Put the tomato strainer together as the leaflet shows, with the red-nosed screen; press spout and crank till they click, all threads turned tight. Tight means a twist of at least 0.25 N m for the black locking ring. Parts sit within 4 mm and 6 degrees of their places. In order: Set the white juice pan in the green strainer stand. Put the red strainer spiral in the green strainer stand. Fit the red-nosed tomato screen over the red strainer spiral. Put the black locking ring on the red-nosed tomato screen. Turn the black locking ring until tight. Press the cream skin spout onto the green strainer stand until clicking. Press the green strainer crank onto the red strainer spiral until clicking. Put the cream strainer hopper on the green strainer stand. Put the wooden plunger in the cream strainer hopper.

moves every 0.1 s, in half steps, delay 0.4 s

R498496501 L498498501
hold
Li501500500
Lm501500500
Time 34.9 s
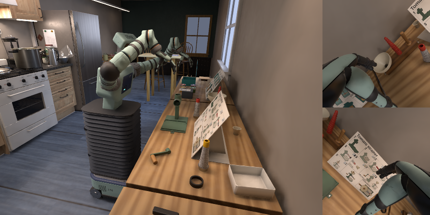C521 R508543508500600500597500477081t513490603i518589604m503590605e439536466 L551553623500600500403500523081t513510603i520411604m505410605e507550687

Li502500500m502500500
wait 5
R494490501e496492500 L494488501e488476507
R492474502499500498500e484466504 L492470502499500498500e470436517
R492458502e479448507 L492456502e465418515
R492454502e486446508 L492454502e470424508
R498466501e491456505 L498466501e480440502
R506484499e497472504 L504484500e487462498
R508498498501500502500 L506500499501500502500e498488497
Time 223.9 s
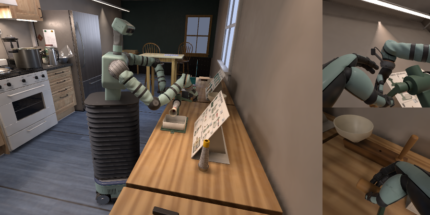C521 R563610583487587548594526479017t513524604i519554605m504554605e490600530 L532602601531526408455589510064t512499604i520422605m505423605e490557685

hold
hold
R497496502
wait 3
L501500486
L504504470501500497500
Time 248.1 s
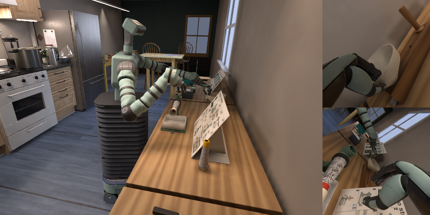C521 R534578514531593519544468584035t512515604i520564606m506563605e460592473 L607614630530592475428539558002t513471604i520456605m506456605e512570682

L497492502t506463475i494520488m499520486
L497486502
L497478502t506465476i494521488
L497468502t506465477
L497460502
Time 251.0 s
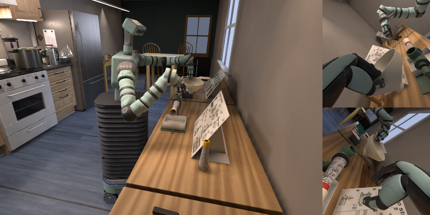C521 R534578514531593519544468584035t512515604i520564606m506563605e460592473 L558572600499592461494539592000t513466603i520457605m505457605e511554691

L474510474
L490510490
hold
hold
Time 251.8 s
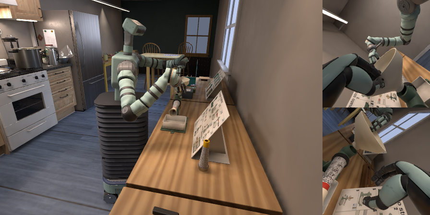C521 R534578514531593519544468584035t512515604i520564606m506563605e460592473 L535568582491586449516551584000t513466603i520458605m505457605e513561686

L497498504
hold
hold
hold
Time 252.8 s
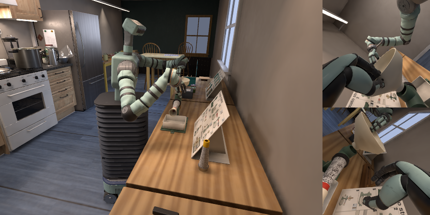C521 R534578514531593519544468584035t512515604i520564606m506563605e460592473 L535568582491586449516552584000t513466603i519458605m506458605e513561685

L497496502
hold
Lt505467479i494522487m497521484
hold
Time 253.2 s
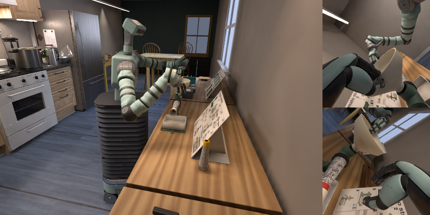C521 R534578514531593519544468584035t512515604i520564606m506563605e460592473 L536570582491585448516553584000t513466603i519458605m506458605e512563685

L498500501
L497504502
L497508502498500501500
L497514502
L497516502
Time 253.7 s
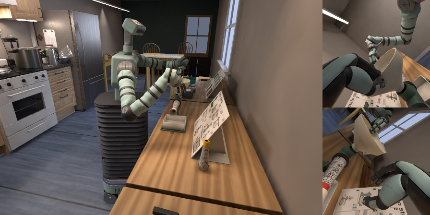C521 R534578514531593519544468584035t512515604i520564606m506563605e460592473 L536570582491585448516553584000t513466603i520458605m505458605e512562685

L497516502
L498514501500500500500
L498510501
L497506502
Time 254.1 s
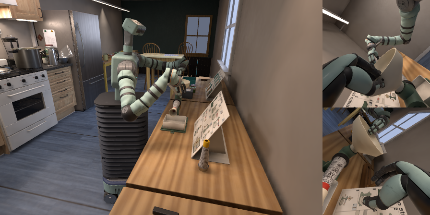C521 R534578514531593519544468584035t512515604i520564606m506563605e460592473 L536572581490585448516553583000t513466603i520458605m505458605e512564685

hold
L497498504
hold
hold
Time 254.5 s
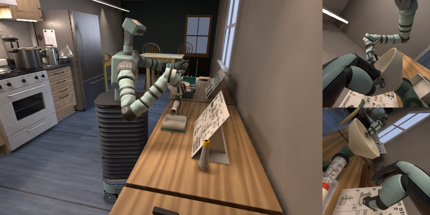C521 R534578514531593519544468584035t512515604i520564606m506563605e460592473 L536576581490585448515553583000t513466603i520458605m505458605e511567685

Lt502482492i497512495m499512493
Lt499500500i500501500m500501500
Lt500501500i499499500m500499500
Lt500500499i498498500m501498500
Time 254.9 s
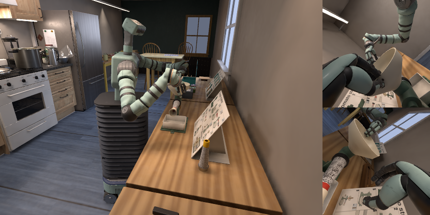C521 R534578514531593519544468584035t512515604i520564606m506563605e460592473 L536577581490585448515553583000t513466603i520458605m505458605e511567685

Lt500500499i500498499m500498499
Lt500502499i500497499m500498499
Lt500509500i501489499m500489499
Lt500513501i501485499m500487500
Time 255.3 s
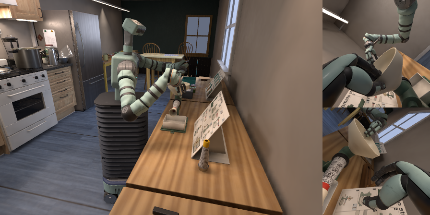C521 R534578514531593519544468584035t512515604i520564606m506563605e460592473 L536576582490585448515553583000t513469604i520456606m505456606e511567685

Lt500508501i500490500m500490500
Lt500503501i499496501
L498494501t500499501
L498486501
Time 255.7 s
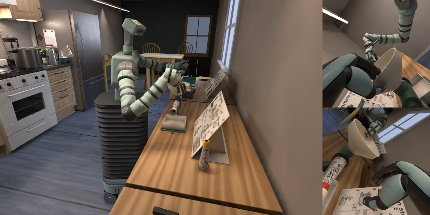C521 R534578514531593519544468584035t512515604i520564606m506563605e460592473 L536577581490585448515553583012t513474603i520450605m505450605e511567685

L497474502
L497460502
L497454502
L497458502
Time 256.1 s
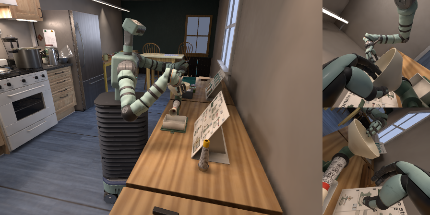C521 R534578514531593519544468584035t512515604i520564606m506563605e460592473 L536576581490585448515553583024t513479604i520443605m505443605e511567685

L497468502
hold
hold
hold
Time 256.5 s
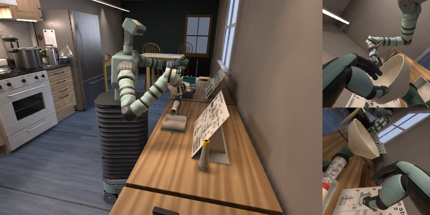C521 R534578514531593519544468584035t512515604i520564606m506563605e460592473 L536568581490585448515553583023t513478605i520443605m505443605e512562685

R500478504t500495500i500505499m500506500 L500484516497500499500
R507460512 L501474534495498498500
R531450535495502503500i500504500 L499476567484494495500e465516556
R557450560491504508500 L500484598474490490500
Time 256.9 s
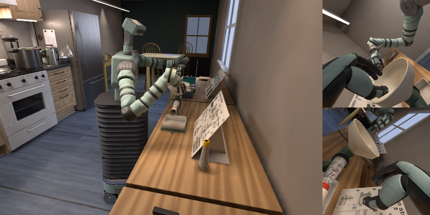C521 R534578514531593519544468584035t512515604i520564606m506563605e460592473 L536565581490585448515553583023t513478605i520443605m505443605e513560685

R573462576486504508500e607436506 L500496615472490486500
R581476578485504506500e611450529 L497506617475490484500
R583490577486504503500e606466546 L492516612482486480500
R582502576486502499500 L487522606493484479500e407544555
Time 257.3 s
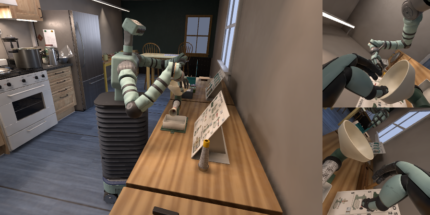C521 R538571517530594518545470584044t512511604i520568605m506568605e467585471 L536561589493582443514558580023t513478605i520443605m505443605e509561692

R582510576485500494500 L480528603506478478500e405528551
R583516575485498490500 L479532601520472479500e401498556
R582526573482494485500 L475534599531468482500e398464560
R580532569483490482500 L473536595533468486500
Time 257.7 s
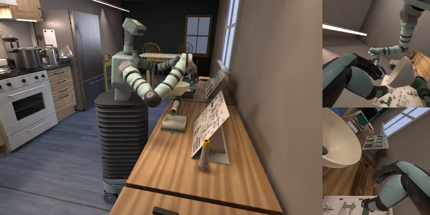C521 R558567536524597505549484586046t512511604i520568605m506569605e490573475 L537563617512569429516570570023t513478605i520443605m505443605e490573708

R581542562484486479500 L472534594529476490500
R579552554482484476500 L478528591520484495500
R576562545482482476500 L486518572511492499500
R569568532483482478500 L491510549
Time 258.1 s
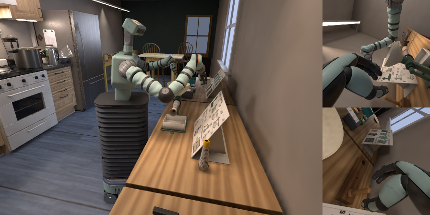C521 R575571549529596495546491588046t512511604i520568605m506569605e508572492 L533569637535575443510558581023t513478605i520443605m505443605e467572721

R550558515488488484500 L495504524
R529540502494494490500
R512520498
hold
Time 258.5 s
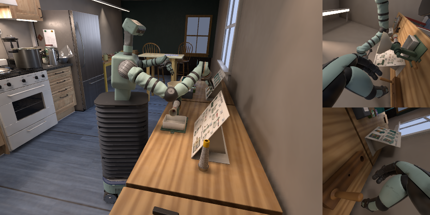C521 R595584562545588486532498595046t512511604i520568605m506569605e515577508 L529576658545580460501544590023t513478605i520443605m505443605e449567727

L497496499
hold
hold
L499498498
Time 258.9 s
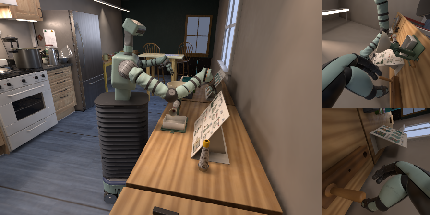C521 R602592563551585485528500596046t512511604i520568605m506569605e516580513 L529577660545580460501544590023t513478605i520443605m505443605e447568727

R498496497
R497496495
hold
hold
R499498498
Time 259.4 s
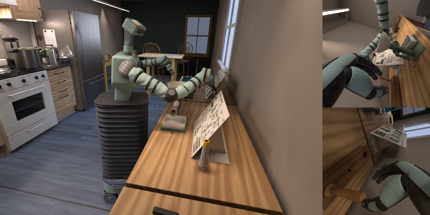C521 R602592563552584485528500596046t512511604i520568605m506569605e516580513 L529577660545580460501544590023t513478605i520443605m505443605e447568727

hold
R501502497
R504512495
R510522494
R517532493500498500500
R520536491
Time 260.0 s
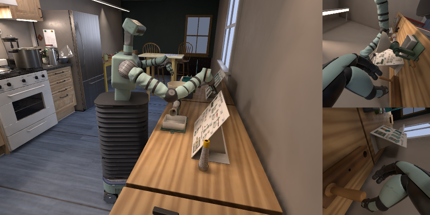C521 R602592563552584485528500596046t512511604i520568605m506569605e516580513 L529577660545580460501544590023t513478605i520443605m505443605e447568727

R520534491
R517526493
R510518494
R504510495
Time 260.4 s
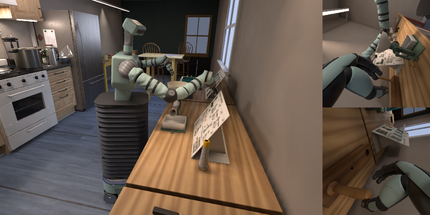C521 R605598562552584485528500596046t512511604i520568605m506569605e516581515 L529577660545580460501544590023t513478605i520443605m505443605e447568727

hold
hold
hold
Rt500507500i500494500m500495500
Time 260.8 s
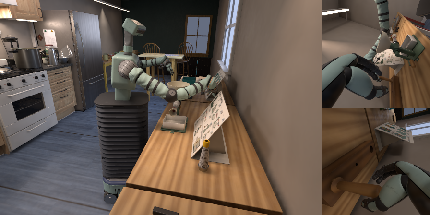C521 R609604561551584485527500596046t512511604i520568605m506569605e516581517 L529577660545580460501544590023t513478605i520443605m505443605e447568727

Rt500512500i500489500m500489500
Rt500513500i500488500m500488500
Rt500511500i500488500m500488500
Rt500503500i500494500m500495500
Rt500498500i500495500
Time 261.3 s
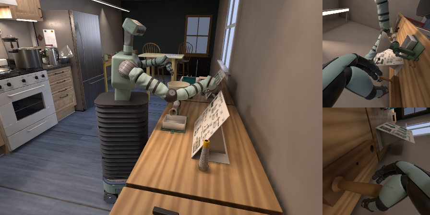C521 R609605561552584485527500596044t512512604i520567606m506568605e516581517 L529577660545580460501544590023t513478605i520443605m505443605e447568727

Rt501509497i499496498m499497498
Rt502520493i498492497m499493497
Rt502521493m499492497
Rt502517494m500493497
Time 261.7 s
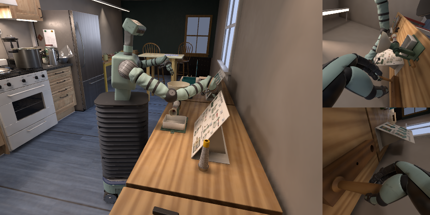C521 R609605561552584485528500596020t512523605i520555606m506555605e516581517 L529577660545580460501544590023t513478605i520443605m505443605e447568727

R497492499t502517495i499491497m500492497
R496486497502500499500i499490497
R498478497
R498472497
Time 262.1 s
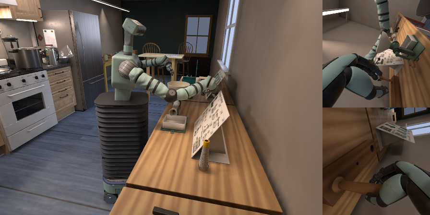C521 R609605561552584485528500596017t513525604i520554605m505555605e516581517 L529577660545580460501544590023t513478605i520443605m505443605e447568727

R496462497500502500500
R496450500
R497442499
R498440497
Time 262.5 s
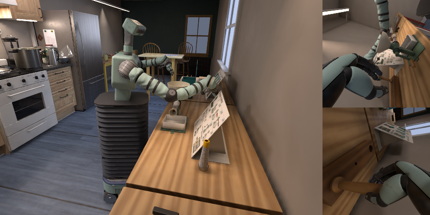C521 R609603560552584485528500596017t513525604i520554605m505555605e517580517 L529577660545580460501544590023t513478605i520443605m505443605e447568727

R496446497
R497456499
R497470499
R496486497
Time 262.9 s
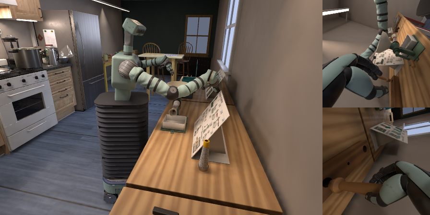C521 R609595561552584485528500596017t513525604i520553605m505555605e518576516 L529577660545580460501544590023t513478605i520443605m505443605e447568727

hold
hold
hold
R490478499501494497500
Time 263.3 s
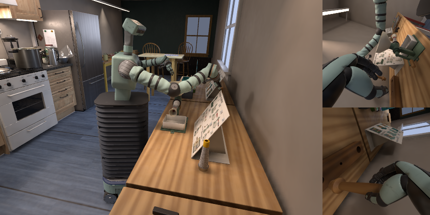C521 R609584561552584485528500596017t513525604i520553605m505555605e520572516 L529577660545580460501544590023t513478605i520443605m505443605e447568727

R479456503503488494500
R457434506507478492500
R435416507508468489500t501518494m500491497
R421412506508466489500t501521492i498489496m500490496e490494466
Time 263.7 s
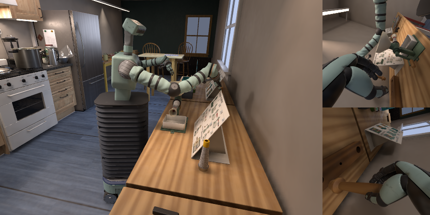C521 R609583561552584485528500596017t513525604i520553605m505555605e520571516 L529577660545580460501544590023t513478605i520443605m505443605e447568727

R412414506508464493500t502523491i498488496m499488495e490492469
R409418505507464496500t503524491i498487496
R405422503507466496500
R402428500504466500500
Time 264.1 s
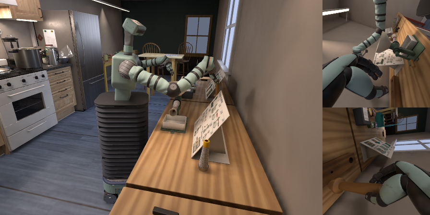C521 R598568563560580499509494599017t512525604i520553605m506555605e519570510 L529577660545580460501544590023t513478605i520443605m505443605e447568727

R398434498501466502500
R392440496498468505500
R389448494495468507500
R388466492490468510500e486462467
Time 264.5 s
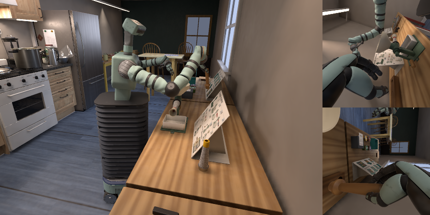C521 R581552564562577516486490599016t512525604i521553605m505554605e516567502 L529577660545580460501544590023t513478605i520443605m505443605e447568727

R387486490487468510500e482472469
R400524490484472509500e475498468
R422558489484476509500
R454560492491484508500
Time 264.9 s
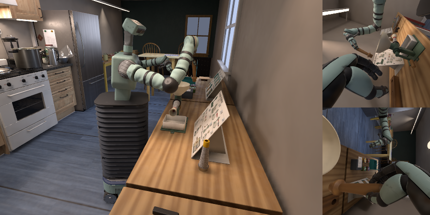C521 R554539564553579530461492592016t512525604i521552605m505554605e513558493 L529577660545580460501544590023t513478605i520443605m505443605e447568727

R482548496496492505500
R495526498
hold
R497498499498498501500
